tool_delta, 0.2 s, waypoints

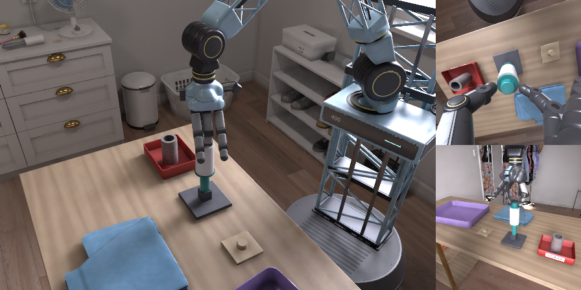R -29 643 938, 0 100 1, 20 1 -98, 44, tips 0 -35 176, 30 125 157, 0 32 178, -30 123 159. Camera 907, 1 59 81, 100 -1 0

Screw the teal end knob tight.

R500499501500500456499t500500500i500500500m500500500r500503498
